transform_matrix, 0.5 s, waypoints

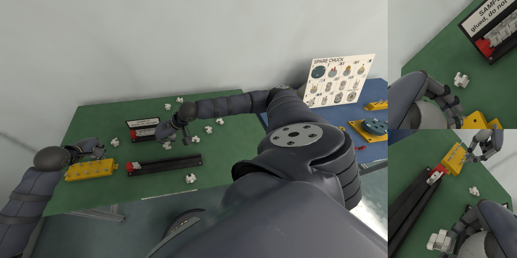R 451 -164 86, 11 -6 -99, 51 86 1, 12, tips 15 26 125, 15 62 126, 6 44 67, -10 41 59, -21 41 54. L 569 93 91, 3 3 -100, -87 49 -2, 0, tips 15 -38 124, 24 -54 125, 6 -52 126, -10 -41 60, -22 -40 55. Base. Head -39 54. Camera 107 -46 649, 46 -37 -81, -63 -78 0
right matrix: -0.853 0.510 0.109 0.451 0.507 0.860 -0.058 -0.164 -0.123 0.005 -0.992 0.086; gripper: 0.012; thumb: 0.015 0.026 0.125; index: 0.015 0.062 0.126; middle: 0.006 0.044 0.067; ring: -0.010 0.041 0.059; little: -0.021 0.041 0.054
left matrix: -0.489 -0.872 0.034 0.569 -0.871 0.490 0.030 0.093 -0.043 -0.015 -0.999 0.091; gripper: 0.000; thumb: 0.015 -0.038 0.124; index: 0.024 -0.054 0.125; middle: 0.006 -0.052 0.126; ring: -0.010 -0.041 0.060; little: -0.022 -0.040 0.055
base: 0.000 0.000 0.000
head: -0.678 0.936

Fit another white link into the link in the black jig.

right matrix: -0.681 0.486 0.548 0.423 0.389 0.874 -0.293 -0.084 -0.621 0.014 -0.784 0.087; gripper: 0.000; thumb: 0.016 0.036 0.122; index: 0.017 0.052 0.123; middle: 0.006 0.044 0.065; ring: -0.011 0.042 0.058; little: -0.021 0.041 0.053
left gripper: 0.001; thumb: 0.016 -0.043 0.123; index: 0.023 -0.050 0.124; middle: 0.006 -0.050 0.125; little: -0.020 -0.040 0.055
head: -0.675 0.936
